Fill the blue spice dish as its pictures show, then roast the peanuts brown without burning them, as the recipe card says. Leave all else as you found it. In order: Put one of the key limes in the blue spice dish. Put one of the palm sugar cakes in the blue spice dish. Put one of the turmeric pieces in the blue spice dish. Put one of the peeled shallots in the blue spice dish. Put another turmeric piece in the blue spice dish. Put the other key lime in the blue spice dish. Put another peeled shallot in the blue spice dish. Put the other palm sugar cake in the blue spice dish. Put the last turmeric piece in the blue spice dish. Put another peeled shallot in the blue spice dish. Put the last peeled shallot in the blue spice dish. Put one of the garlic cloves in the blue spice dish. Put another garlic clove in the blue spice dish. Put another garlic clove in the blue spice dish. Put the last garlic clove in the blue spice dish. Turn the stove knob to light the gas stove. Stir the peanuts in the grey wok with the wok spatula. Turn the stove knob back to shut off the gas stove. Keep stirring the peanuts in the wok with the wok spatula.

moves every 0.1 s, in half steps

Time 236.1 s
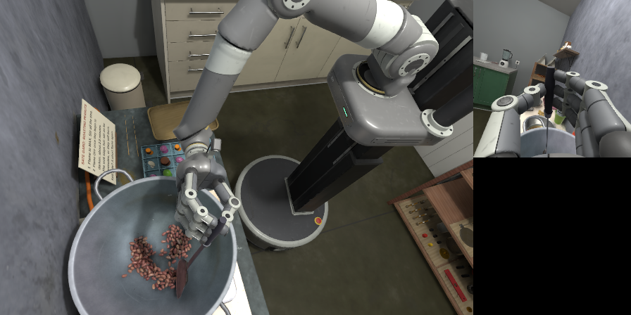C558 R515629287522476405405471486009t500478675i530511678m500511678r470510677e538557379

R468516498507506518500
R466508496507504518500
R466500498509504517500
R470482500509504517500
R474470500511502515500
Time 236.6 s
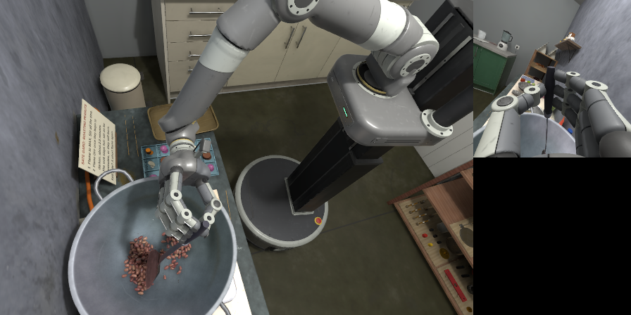C558 R507630287521488403411457486009t500478675i530511678m500511678r470510677e540555375

R470474500513502515500
R468488502513502517500
R466506502513502517500
R472518502511502515500
R500524502506500502500
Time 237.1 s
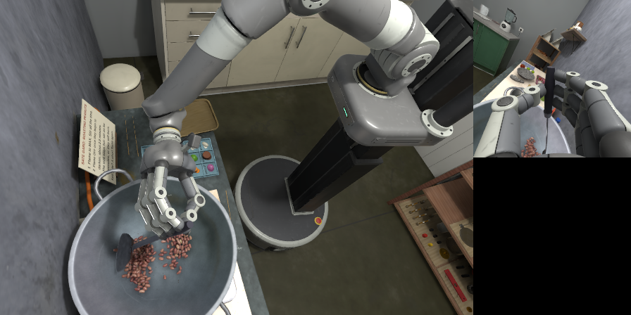C558 R498629287521503402418446481009t500478675i530511678m500511678r470510677e543550372

R530526500503500486500e501504490
R542516501501500480500
R544502501501500480500
R540492503501500480500
R540486503501500480500
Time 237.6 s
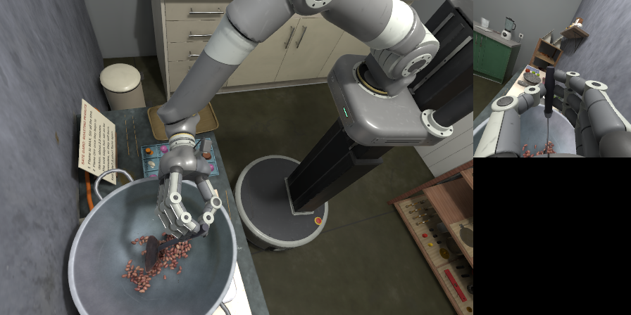C558 R508632287521500402410461481009t500478675i530511678m500511678r470511677e544548372

R538476501503500482500
R534464502505498482500
R530454502511498483500
R526452500519500487500
R526456500523500488500e557428488
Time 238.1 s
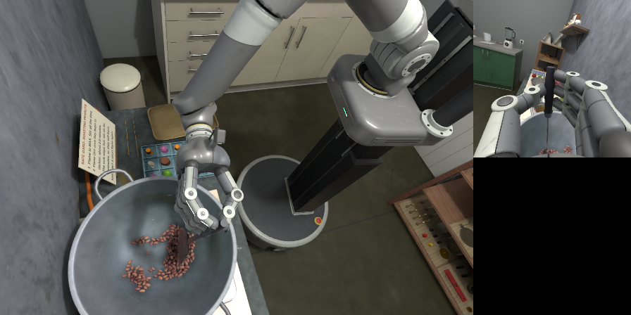C558 R517622288521506402405478478009t500478675i530511678m500511678r470511677e552534373

R526462500523500486500e555436488
R524472500521502486500e550448492
R520488503517502491500
R500524502508500501500
R476554498497496512500
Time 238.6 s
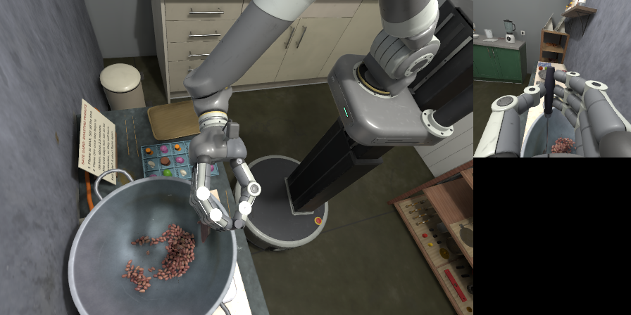C558 R522619288521520404403489477009t500478675i530511678m500511678r470511677e562524370

R462558499493494517500
R460542501491496519500
R468526502491496521500
R466520502491498521500
R464512501491498519500
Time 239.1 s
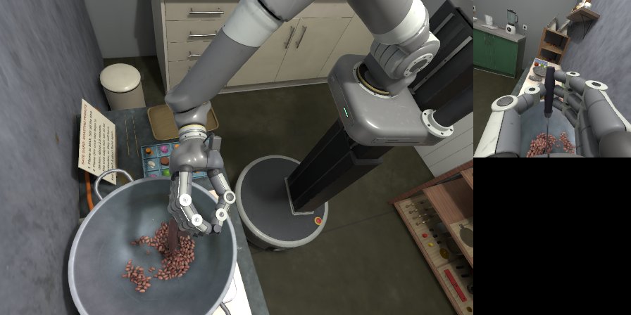C558 R512630288522516404408471474009t500478675i530511678m500511678r470511677e551537369

R466502500489498517500e482528499
R474486500483500513500
R482478497477500512500
R480484495475500510500
R477496494473502510500
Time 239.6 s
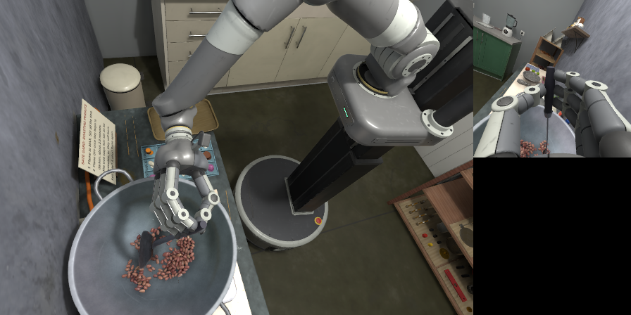C558 R505627287522502402413456480009t500478675i530511678m500511678r470510677e545546372

R477502492471502512500
R477500490471502512500
R477504488473502510500
R479510487476502508500
R487508491486502505500
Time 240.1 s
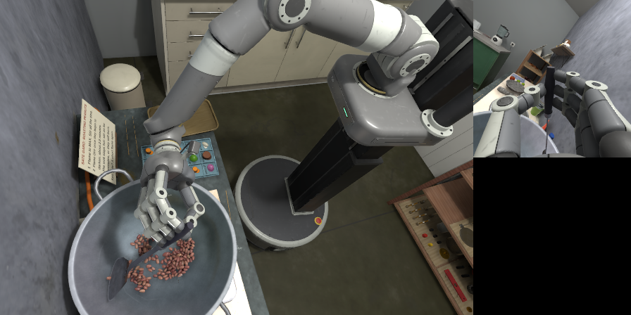C558 R498628284521479405417444494009t500478675i530511678m500511678r470510677e537563376

hold
hold
hold
hold
R500500500498500502500t500529486i500484492r500488495
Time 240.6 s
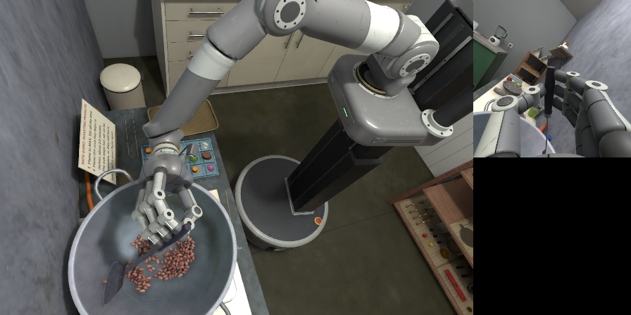C558 R497628284521478405418443496009t500478675i530511678m500511678r470510677e536564377

hold
R502500500
R514512503502500494500
R531528508505500486500
R539526511509498483500
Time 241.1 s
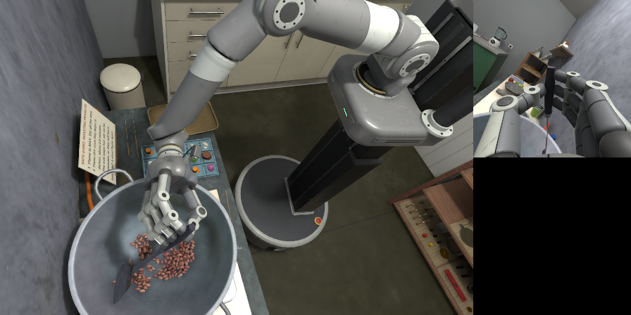C558 R501631284519478404415448495009t500478675i530511677m500511678r470510677e536565377

R539510511509496483500e508476495
R539496507509496481500
R538490505509496481500
R536482505509496481500
R534474506509496483500
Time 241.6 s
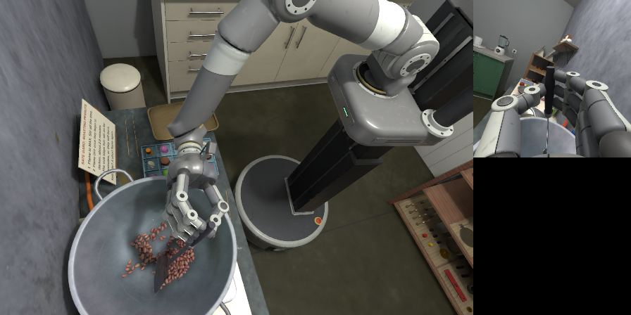C558 R511631287519483403407465488009t500478675i530511677m500511678r470511677e539555377

R532460506509496485500
R530446504509496485500
R530448502511496483500
R530458502513498483500e540436495
R530474500515498483500
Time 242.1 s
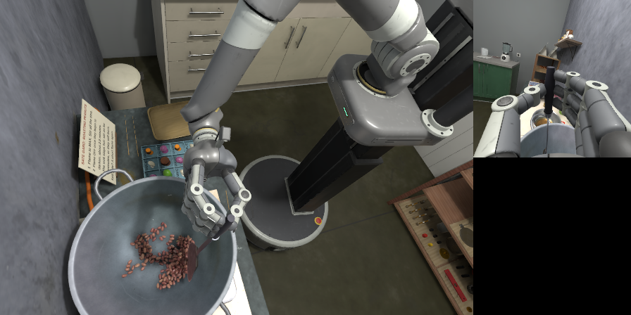C558 R520619288518490402403481484009t500478675i530511677m500511678r470511677e548538378

R528488498513498485500
R506518500508498497500
R478546502503498512500
R462552501499500518500
R462540499499500520500
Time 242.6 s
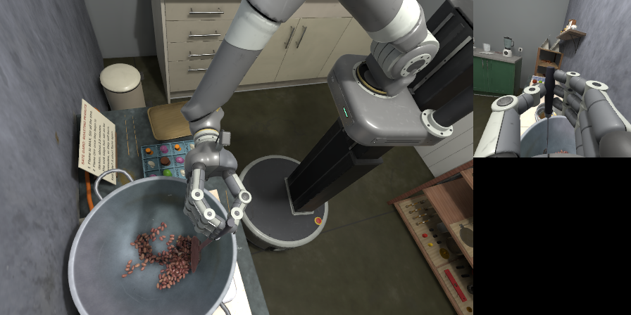C558 R519625287520497402404481481009t500478675i530511677m500511678r470511677e547540375

R466528498500500522500
R466522500500500522500
R462516501499502520500
R462508501501502520500e499510486
R468486502509500517500
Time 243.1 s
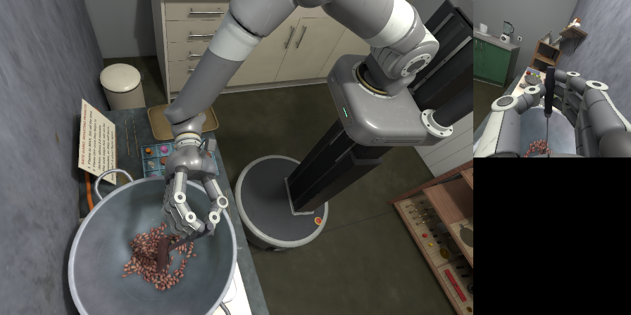C558 R509631287520501402409463481009t500478675i530511677m500511678r470511677e544547373

R478466502517500515500
R480468503523500512500
R478482508525500512500
R475498510525500512500
R475510510523498512500
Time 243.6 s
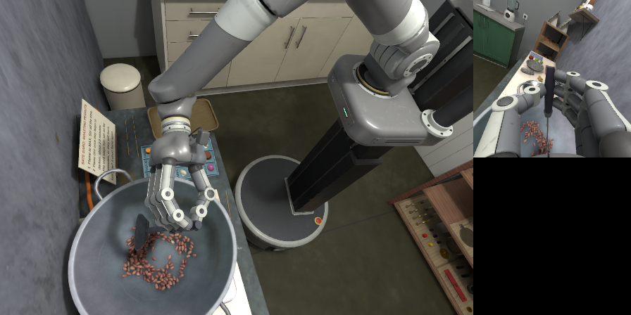C558 R502627289519523405414457472009t500478675i530511677m500511678r470511677e552536368

R496520504512500503500
R522526496499502492500
R536520493493504484500
R536506493491506483500
R536496495493504482500
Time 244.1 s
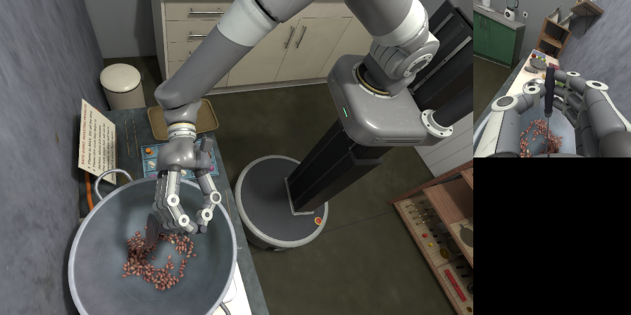C558 R507631288519522404411464474009t500478675i530511677m500511678r470511678e552537368

R536490497493502482500
R532482498491502485500e501494508
R526470498487502487500i500485494r500486494e501494512
R520466499481500487500e491502521
R516468501477500490500
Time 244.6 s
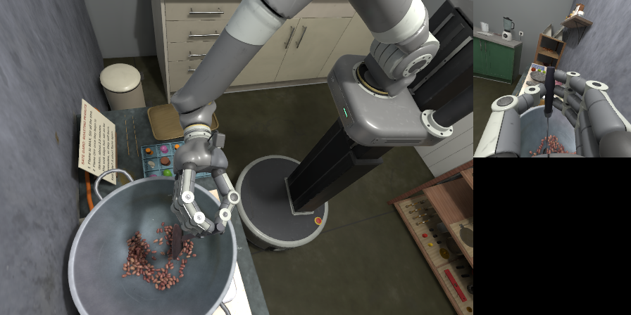C558 R515625287520508402406474479009t500478675i530511677m500511678r470511678e551536372

R514478501473500492500
R514486499471500492500
R514492499471498492500
R514492501471498492500
R514496499471498492500
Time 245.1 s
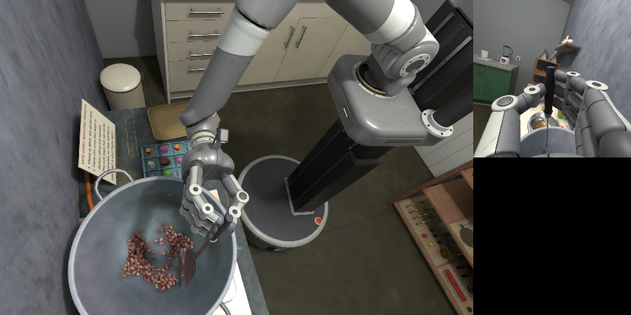C558 R519620287520481404404478485009t500478675i530511678m500511678r470511677e543545379

R516502497473498492500
R510504497484500495500
R504502500494500498500
hold
hold
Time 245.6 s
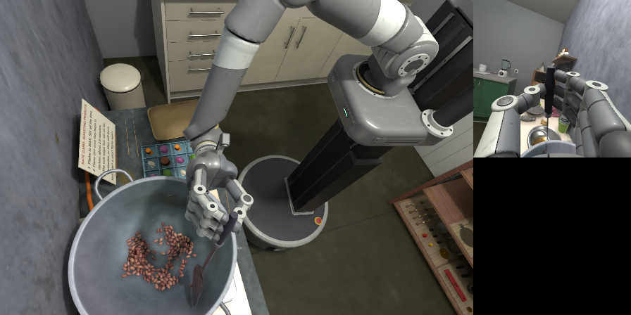C558 R521620287519468407403480487009t500478675i530511678m500511678r470510677e539553382

hold
hold
R500500500
R500502500
R490520501502500506500
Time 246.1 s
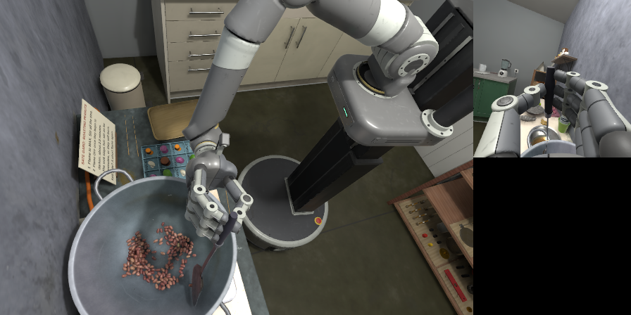C558 R521621287519469407403480487009t500478675i530511678m500511678r470510677e539554382

R476542504505500512500e495522482
R468544504507502516500
R468532500509504517500
R470520498509504517500
R470514498509504517500
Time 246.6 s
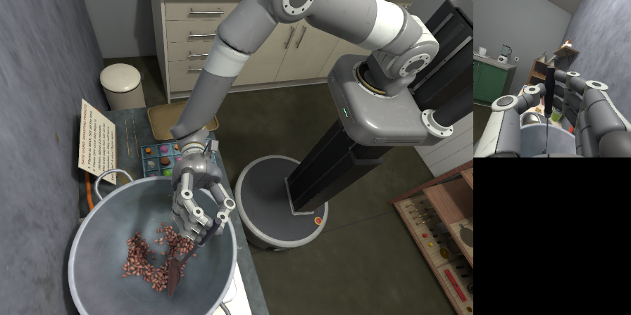C558 R513630287521478405407467487009t500478675i530511678m500511678r470510677e538558377

R468504498509504517500
R470492500509504515500
R474480500509502515500
R474474500511502515500
R470478500513502515500
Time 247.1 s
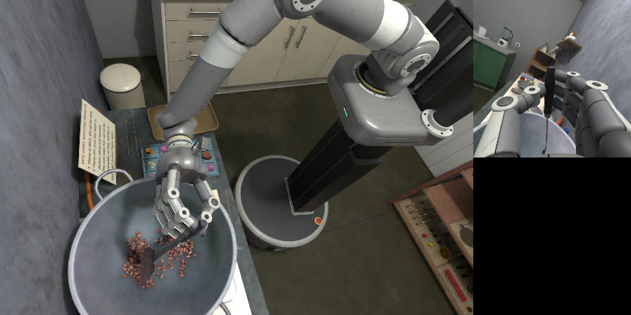C558 R505628287521490403412455485009t500478675i530511678m500511678r470510677e541552375

R468488502513502517500
R470502502513502517500
R472516502511502515500
R494524500508500503500
R520526501503500490500
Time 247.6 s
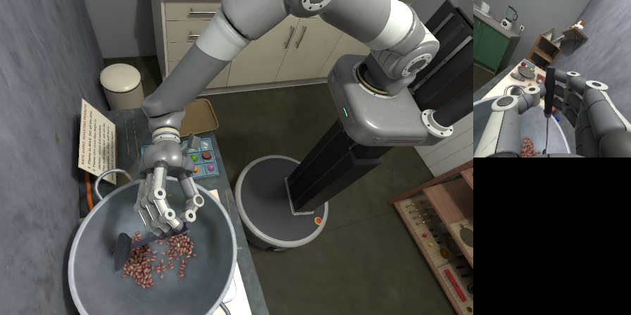C558 R498630287521504402418447480009t500478675i530511678m500511678r470510677e543550371

R534518502501502484500e502500494
R536506503501502484500
R536496501501500484500
R536492501501498482500
R534490502501498482500
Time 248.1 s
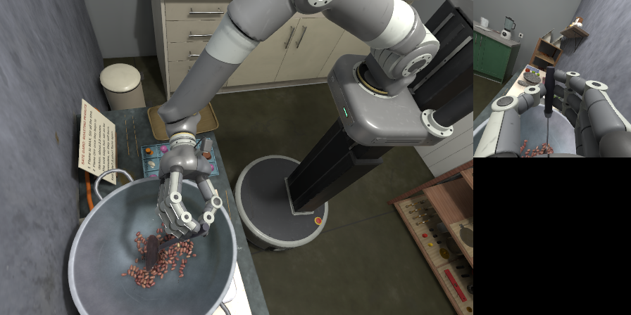C558 R508632288521501402410461480009t500478675i530511678m500511678r470511678e544547371

R534486502501500482500
R530470502503500484500
R524454502507498487500
R520454501513498489500
R520464501519500489500e547438487
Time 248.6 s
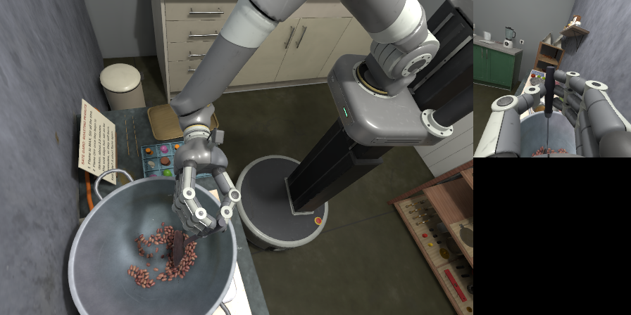C558 R516623288521504402405475479009t500478675i530511678m500511678r470511678e550536373

R522470500521500490500
R522472498521500490500
R520480501521502490500
R516492503519502491500
R500518502510500499500
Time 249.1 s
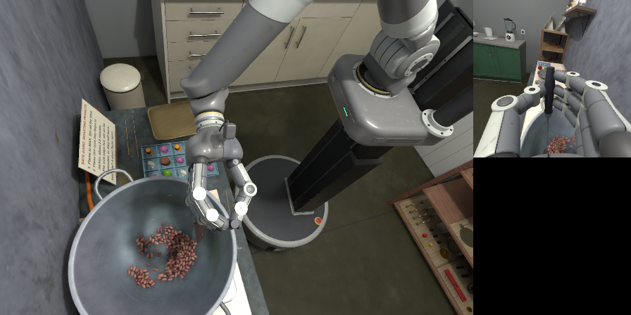C558 R521618288521521405403490476009t500478675i530511678m500511678r470511678e562523370

R478548500499498512500
R466554498491496519500
R464540501489494519500
R466526502491496519500
R466520502491498519500
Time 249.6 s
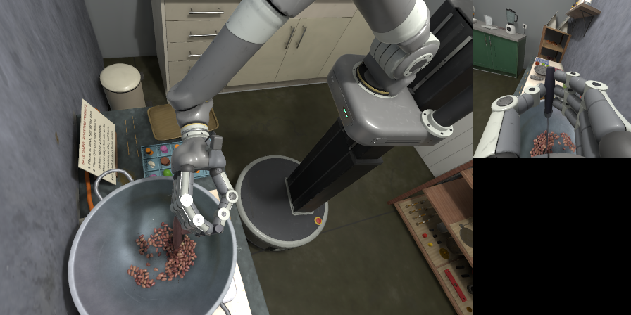C558 R513629288522519404407474474009t500478675i530511678m500511678r470511678e553535369

R468508500489498517500
R470496500487498515500
R474486500483500513500e482524507
R480480497477500512500
R482486495475500510500
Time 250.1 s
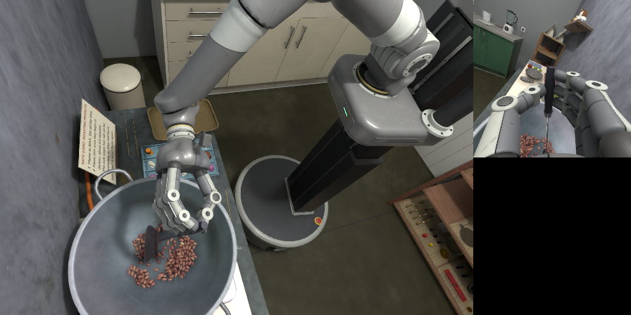C558 R506627288521507403412458478009t500478675i530511678m500511678r470511678e547543371

R479498493473500510500
R477502494471502510500
R477500492471502510500
R479504487473502512500
R479508485477502510500
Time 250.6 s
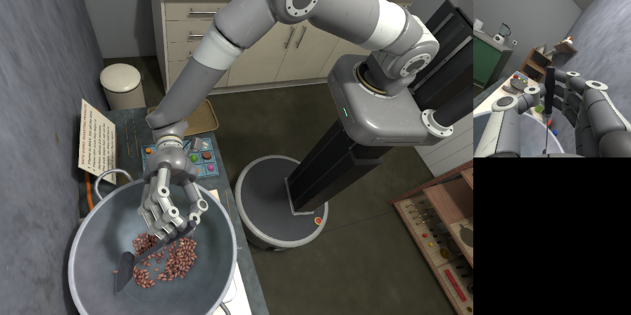C558 R499627285521484404417446491009t500478675i530511678m500511678r470510677e538559376

R487508489484502505500
R496502496
hold
hold
hold
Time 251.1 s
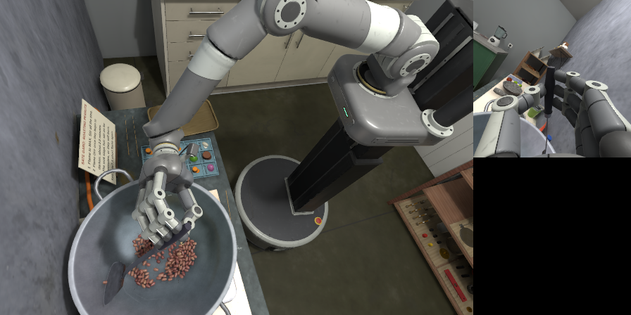C558 R498628284520477405418443496009t500478675i530511678m500511678r470510677e536564377

R500500500498500502500
hold
R502502502500500500500
R512514505504498496500
R525528508505494490500
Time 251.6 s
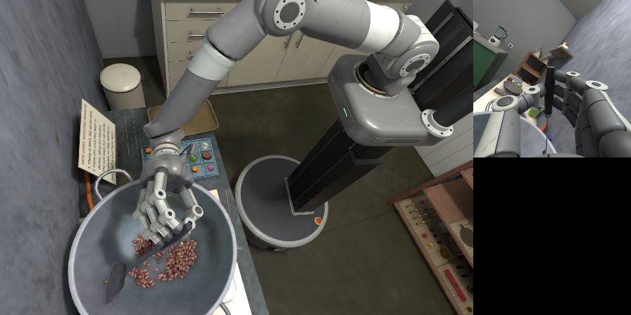C558 R499629284521478405417444495009t500478675i530511678m500511678r470510677e536565377

R531524510505494486500
R531512510507494485500
R531502510507496487500e508476495
R531496508507496487500
R530492506507496485500
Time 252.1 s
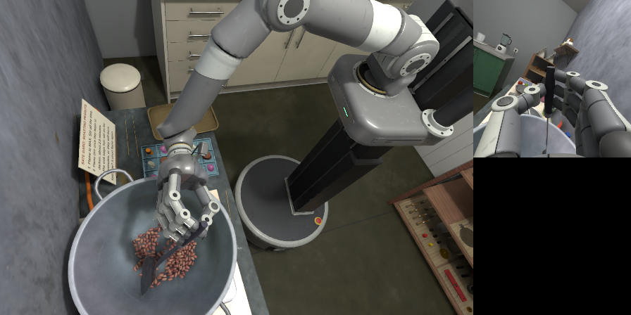C558 R507633287522481404411457488009t500478675i530511678m500511678r470510677e537561377

R530490506507496485500
R529484506507496487500
R526478504507496485500
R524464504507496487500
R522450504507498489500
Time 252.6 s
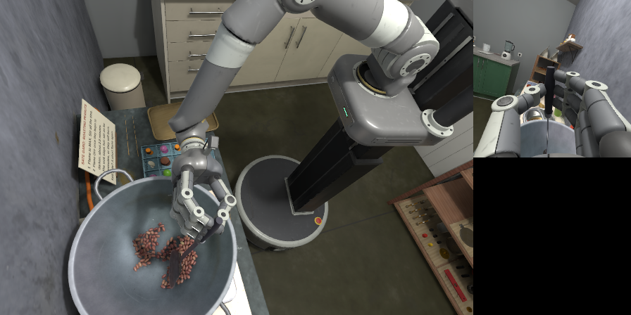C558 R515627288523485404406471482009t500478675i530511678m500511678r470511677e541551378

R522454502509498489500
R524464502511498487500
R524470502511498485500e532452494
R526472502511498487500e532454494
R526482500511498487500
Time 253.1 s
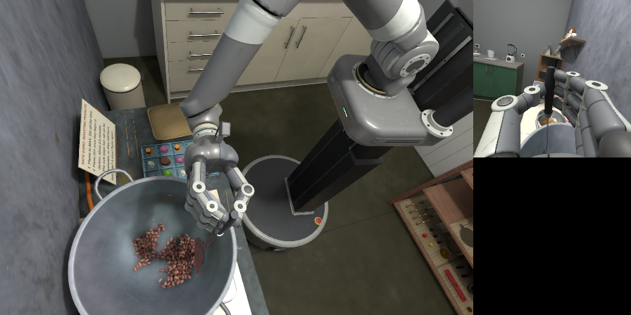C558 R521617289522492403403485479009t500478675i530511678m500511678r470510677e549536378

R520494501509500489500
R502520500504500500500
R482544499501498510500
R472546498499498514500
R470536498499500516500
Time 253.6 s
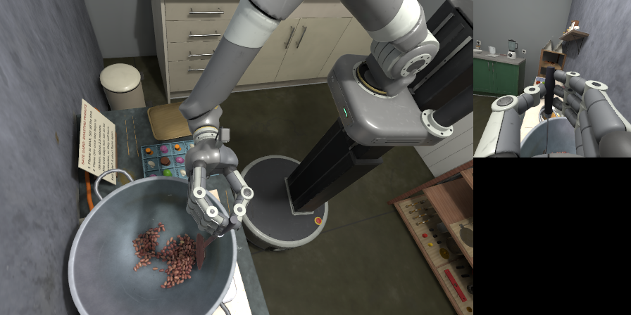C558 R520624288523497403404484478009t500478675i530511678m500511678r470510677e547539376

R472526500499502518500
R472522500499502516500
R470520498499500516500
R470518498501500516500
R472514498501502516500e495516486
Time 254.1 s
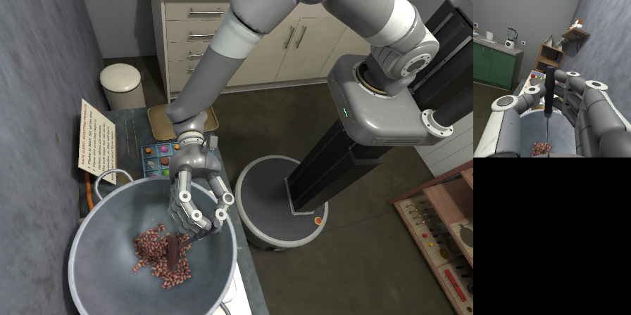C558 R512630288523500403408469478009t500478675i530511678m500511678r470510677e544546374

R472508500499502518500e497512486
R474490500505502514500
R480468501511500511500
R486466503515500511500
R484482503519500511500
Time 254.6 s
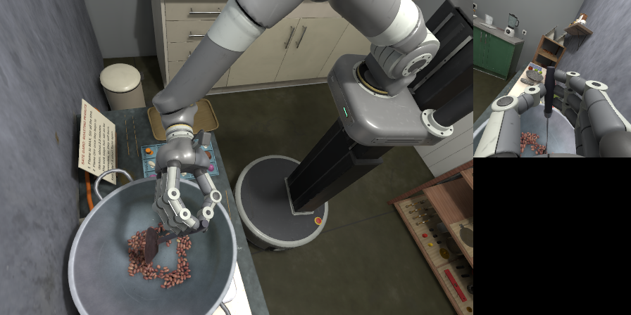C558 R506627288523509403412459476009t500478675i530511678m500511678r470510677e547541371

R480492503521500511500
R478494506521500511500
R481502509519498511500
R483512509517498511500
R488510505511498507500
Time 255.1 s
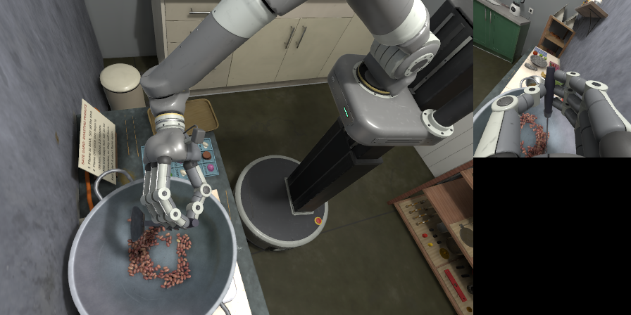C558 R501628290522529407416456467009t500478675i530511678m500511678r470510677e552536367

hold
hold
hold
R500500500
hold
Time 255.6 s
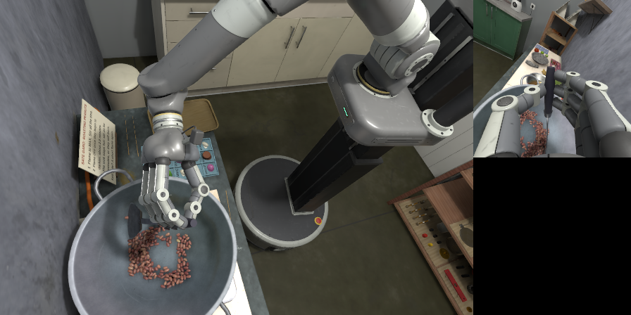C558 R500628290522530407417456466009t500478675i530511678m500511678r470510677e552536367

hold
hold
R516512497498504494500
R529524492495508488500
R533518492493508484500
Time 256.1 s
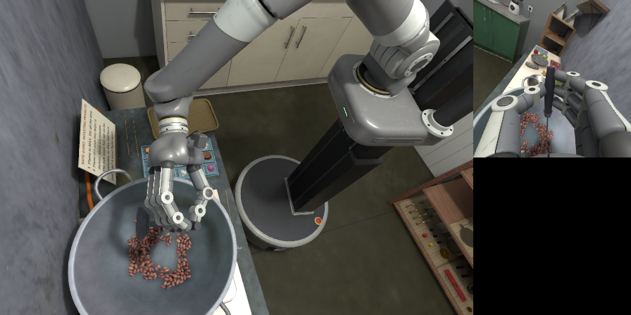C558 R503631289521527406414459469009t500478675i530511678m500511678r470510677e552537367

R532504496493504484500
R532496498493502484500
R530492498493502484500e502498502
R530488496493502484500
R528484496491502485500
